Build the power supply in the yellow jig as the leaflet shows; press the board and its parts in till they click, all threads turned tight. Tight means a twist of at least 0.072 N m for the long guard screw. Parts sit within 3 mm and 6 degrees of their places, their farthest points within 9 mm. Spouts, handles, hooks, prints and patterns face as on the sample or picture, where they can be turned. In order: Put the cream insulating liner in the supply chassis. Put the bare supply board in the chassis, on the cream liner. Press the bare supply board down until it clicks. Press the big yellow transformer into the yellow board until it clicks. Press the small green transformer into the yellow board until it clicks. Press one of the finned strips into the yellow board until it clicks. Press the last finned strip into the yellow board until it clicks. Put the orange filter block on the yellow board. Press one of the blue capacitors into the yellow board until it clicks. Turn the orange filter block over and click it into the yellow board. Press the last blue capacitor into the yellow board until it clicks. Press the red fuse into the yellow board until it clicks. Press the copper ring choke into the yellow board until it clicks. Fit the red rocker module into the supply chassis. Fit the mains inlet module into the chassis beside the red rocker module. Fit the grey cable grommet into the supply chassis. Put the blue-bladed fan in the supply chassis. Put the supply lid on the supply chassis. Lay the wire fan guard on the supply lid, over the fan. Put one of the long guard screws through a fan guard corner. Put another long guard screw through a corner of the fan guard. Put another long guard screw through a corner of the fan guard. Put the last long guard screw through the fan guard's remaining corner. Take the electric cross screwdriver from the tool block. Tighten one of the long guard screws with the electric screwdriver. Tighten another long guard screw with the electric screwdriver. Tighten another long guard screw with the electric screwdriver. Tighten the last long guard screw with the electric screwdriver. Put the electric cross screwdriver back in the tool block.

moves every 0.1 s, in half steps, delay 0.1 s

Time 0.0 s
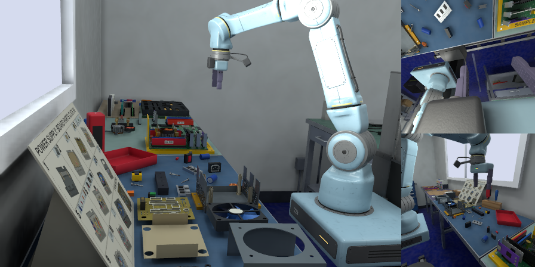C512 R515538591501600499484501599072e581472545

hold
B500495500
B500483500
B500470500
B500465500
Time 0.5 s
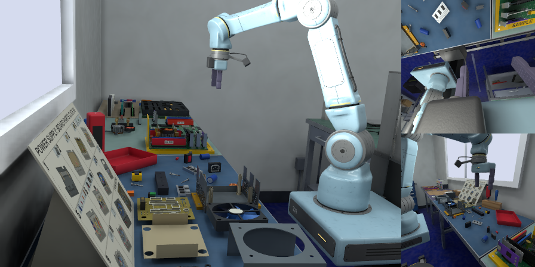C512 R515538595501600500484500599072e580472547

B500473500
hold
hold
hold
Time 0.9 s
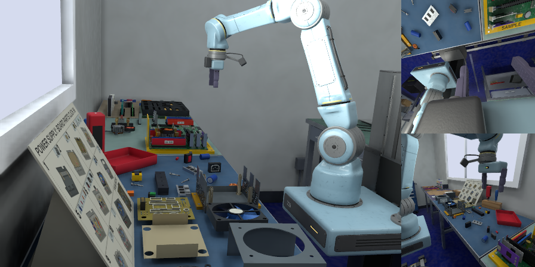C512 R513538605501600499484501599072e579472559

hold
hold
R496508473500500500460
R491518444500500500460
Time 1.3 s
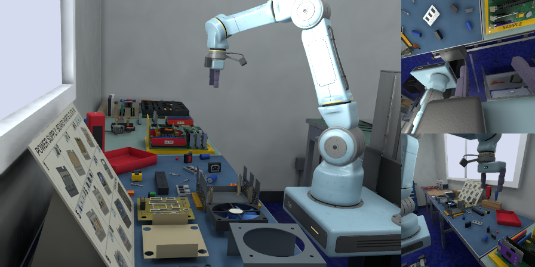C512 R513538604501600499484501599072e579472558

R487526418500500500460
R484532403500500500460
R482534395500500500469
R482534393
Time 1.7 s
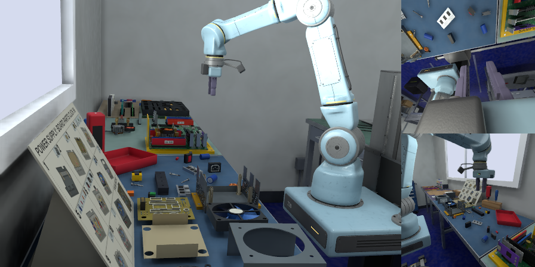C512 R510544585501600499484501599024e580471552

R481534392
R482534395
R482534395
R483536391
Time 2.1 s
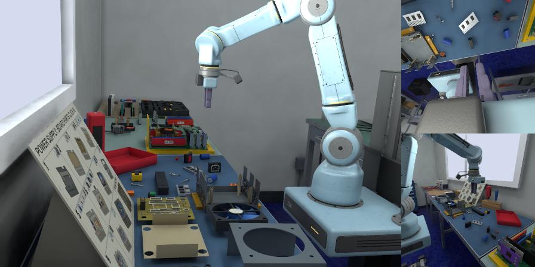C512 R506552562501600500484500599014e580470546

R482534393
R482534395
R481536392
R482534395
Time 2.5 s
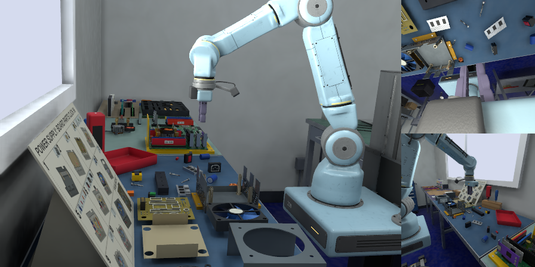C512 R501560539501600500484500599014e575471542

R482534395
R482534393
R481534392
R483534392
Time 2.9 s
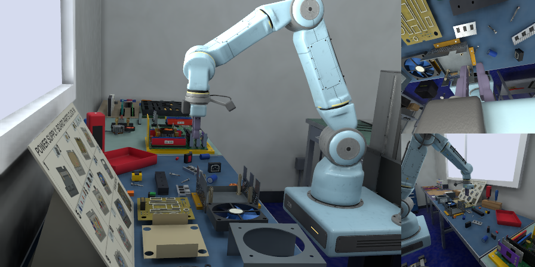C512 R497567516501600500484500599014e566475536

R483536392
R482536393
R482534393
R482534395
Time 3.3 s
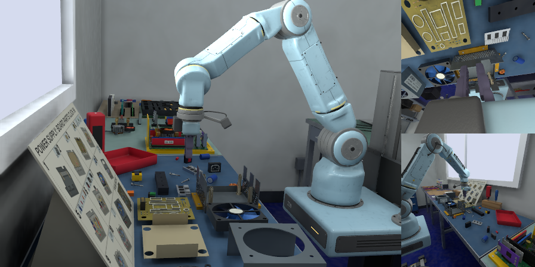C512 R492575493501600500484500599014e556480526

R483534392e455542448
R483536392
R482534398
R483532401
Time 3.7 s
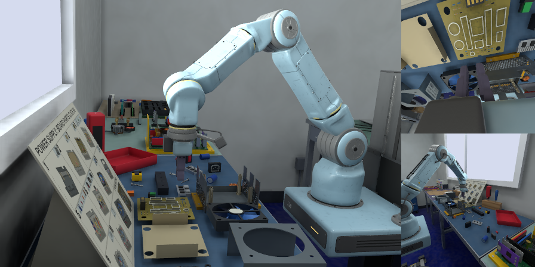C512 R488582470501600501484500599014e546490515

R488526419
R492518442
R495510471
R497504490
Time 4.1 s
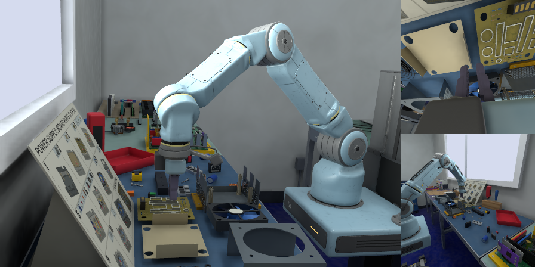C512 R485587455501600501484500599014e540499503

hold
hold
hold
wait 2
R497516504
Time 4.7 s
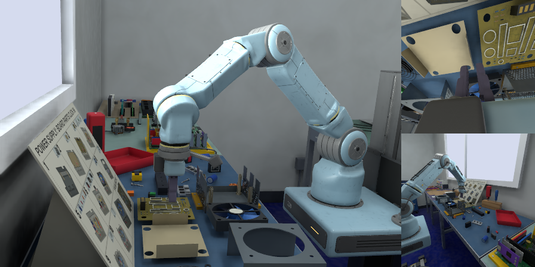C512 R485587454501600500484500599014e540499502

R495532504
R495542504
R498538501
R500530500
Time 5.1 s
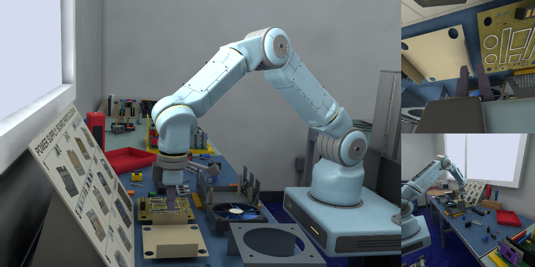C512 R485594455501600500484500599014e538502502

R500520500
R501510502
R500504504
hold
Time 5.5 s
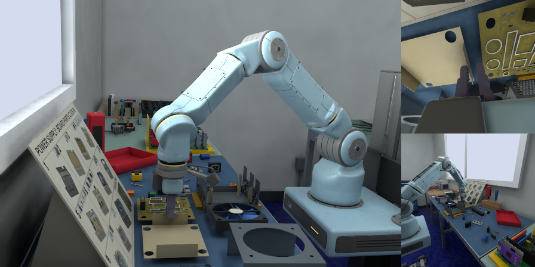C512 R485598455501600500484500599014e536504501

hold
R500500500500500500486
hold
hold
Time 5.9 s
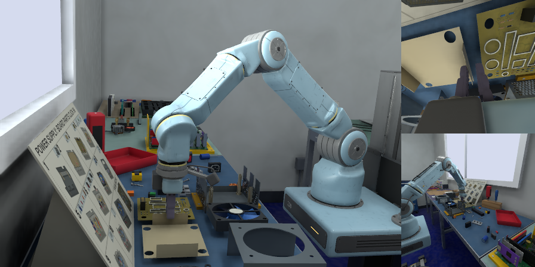C512 R485598456501600500484500599013e536503501

hold
hold
hold
hold
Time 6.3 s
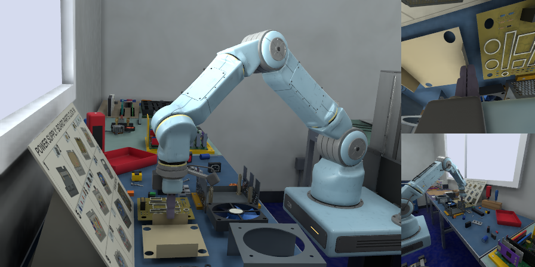C512 R484598456501600500484500599000e536503501

hold
R506478513
R514454529
R524438550
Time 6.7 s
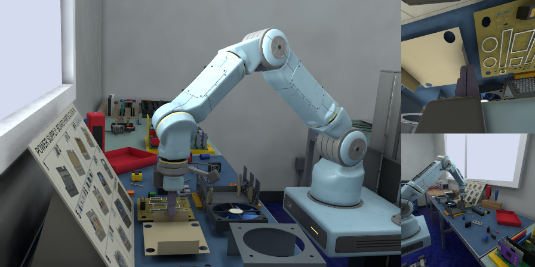C512 R485595457501600500484500599000e537502502

R532436567
R537438580
R540446587
R543460593
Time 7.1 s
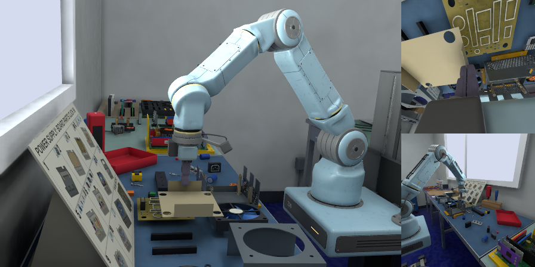C512 R492583470500600500484500599000e547489513

R547470597
R549486601
R547498602
R545502598
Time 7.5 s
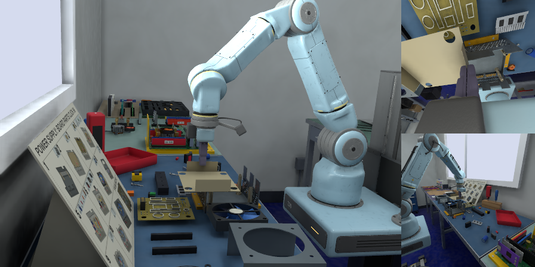C512 R502576490500600500484500599000e560479524

R543502593
R537504582
R534506575
R530508561
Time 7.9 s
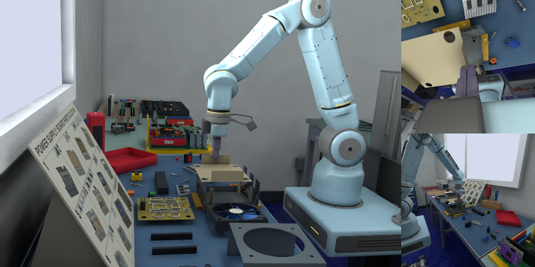C512 R513577512501600500484500599000e570473532

R523510547
R510506526
hold
R500500500
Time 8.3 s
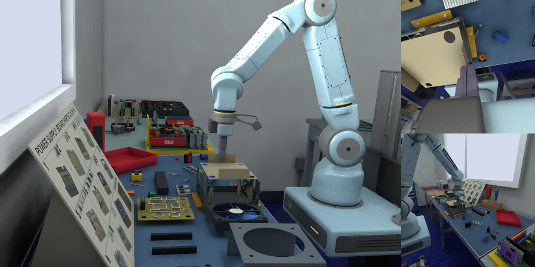C512 R517579520501600500484500599000e574472535

hold
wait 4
R500520500
R499542498
R499556498
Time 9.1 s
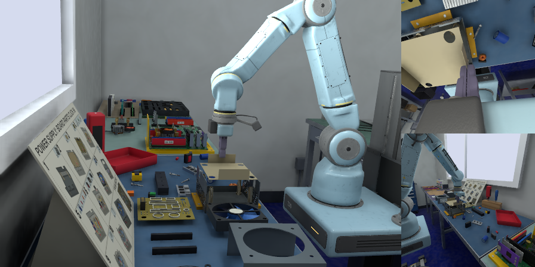C512 R517580520501600500484500599000e573472535

R500560500
R500556500
R500546500
R502526499
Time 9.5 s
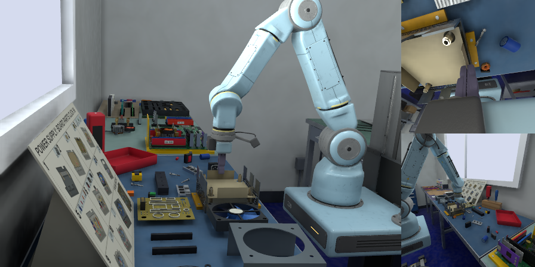C512 R517592520501600500484500599000e563476535

hold
R500500500
hold
hold
hold
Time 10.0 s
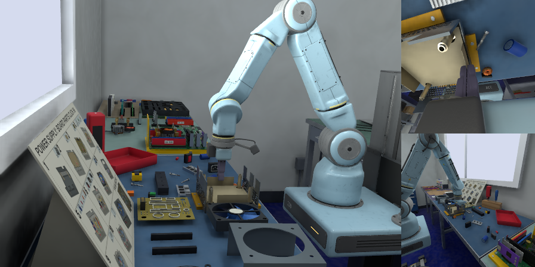C512 R517596520501600500484500599000e561477534

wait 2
R500506500
R500512500
R500514500
R500514500
R500516500
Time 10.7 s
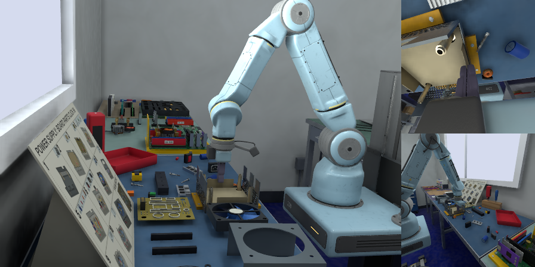C512 R517598520501600500484500599000e559478534

R500516500
hold
hold
hold
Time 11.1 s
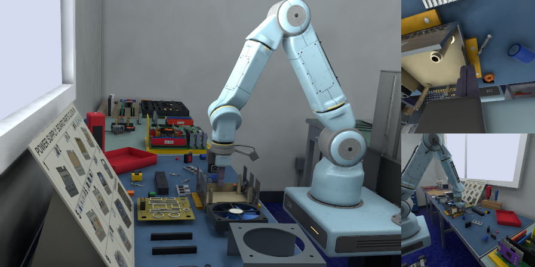C512 R517601520501600500484500599000e557479533

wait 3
R500500500500500500510
R500500500500500500507
hold
hold
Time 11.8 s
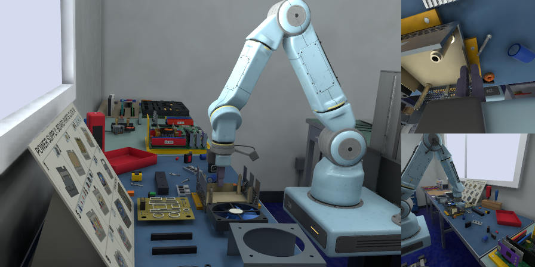C512 R517601520501600500484500599012e557479533

hold
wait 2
R500496496
R493476490
R487454486500500500527
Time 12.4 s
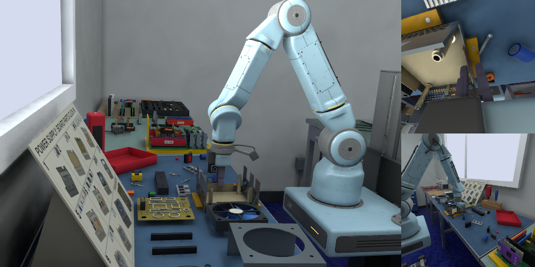C512 R517600519501600500484500599013e557479533

R480448481
R475454476
R478466477e508496503
R485476483
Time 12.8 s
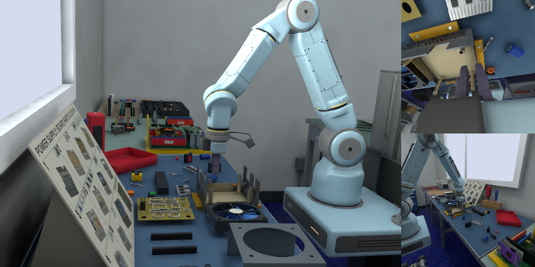C512 R512589515501600500484500599013e562477533

R479476479
R469470468
R463474465
R463480465
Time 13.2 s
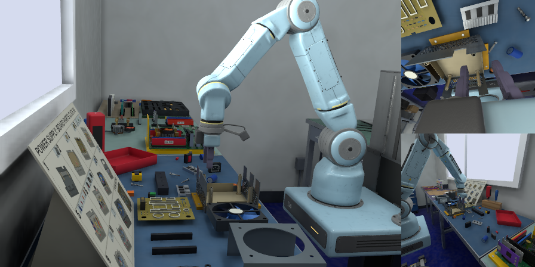C512 R507584510501600500484500599040e562477532

R470488470
R479496479
R472504474
R458508460
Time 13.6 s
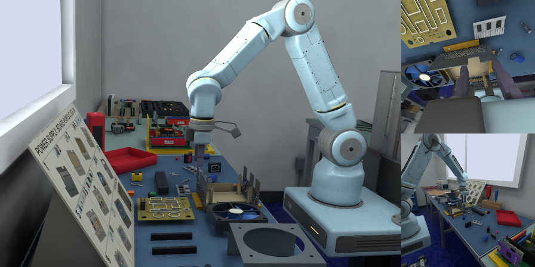C512 R500582504501600500484500599040e558479530

R441514442
R431516431
R427520427
R424522426
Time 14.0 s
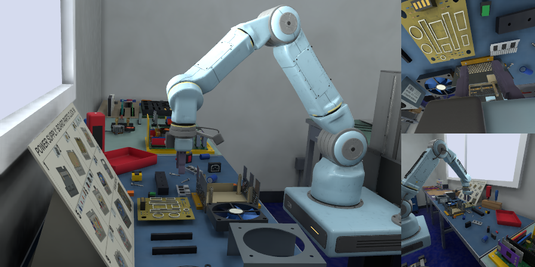C512 R487585491501600500484500599040e548486524

R425522428
R431520431
R444516445
R461510461
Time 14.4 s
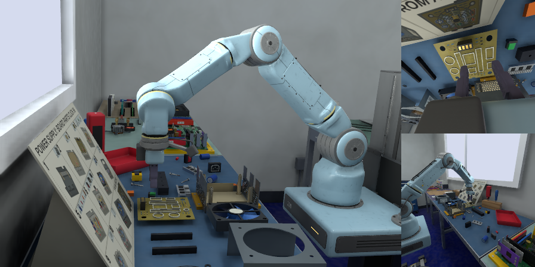C512 R471589476501600501484500599040e535500514

R480506481
hold
hold
R500498500
hold
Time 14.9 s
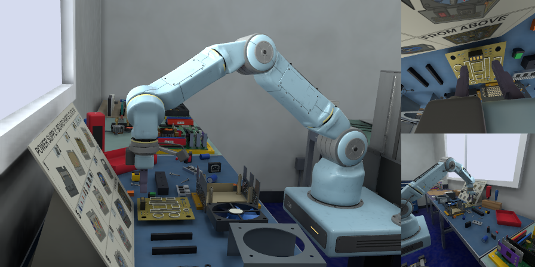C512 R467590473501600500484500599040e531505510

hold
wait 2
R500522500
R500544500
R500546500
